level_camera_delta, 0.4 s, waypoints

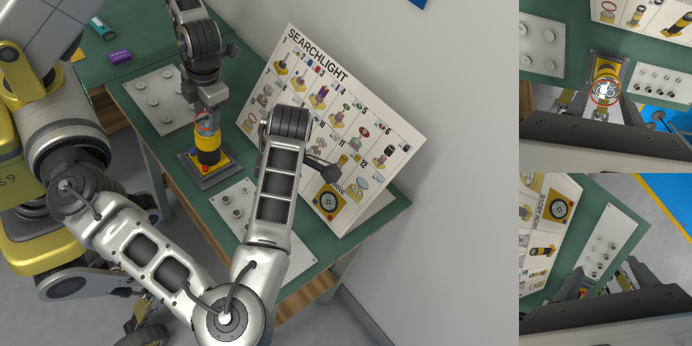R 73 677 405, 0 100 0, -15 0 -99, 80. L -76 688 612, 0 100 0, 59 0 -81, 53. Base. Camera 860, 5 83 56, 100 -6 0

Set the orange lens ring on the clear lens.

R500500500 L501509497500500500498 B500500500
